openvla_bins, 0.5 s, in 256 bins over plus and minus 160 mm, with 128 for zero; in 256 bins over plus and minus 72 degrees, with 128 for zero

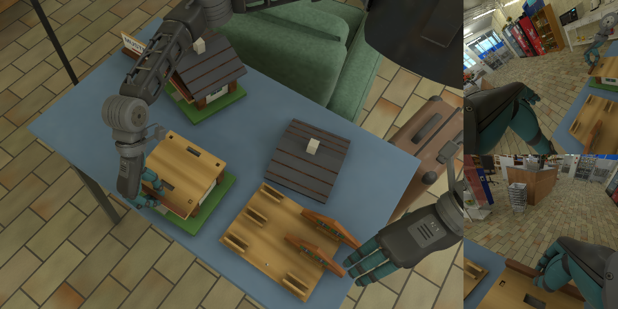R -176 101 930, 43 48 76, -50 83 -24, 7, tips 15 34 124, 21 56 125, 4 56 126, -12 57 121. L 245 159 663, -9 47 88, 88 -38 29, 96, tips 15 12 123, 21 -106 124, 4 -106 125, -13 -107 122. Base. Camera 960, 1 -50 -87

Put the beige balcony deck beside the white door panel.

129 127 128 124 126 129 0 128 128 128 128 128 128 128 128 128 128 128 128 128 128 128 128 128 128 255 128 128 128 128 128 128 128 128 128 128 128 128 128 128 128
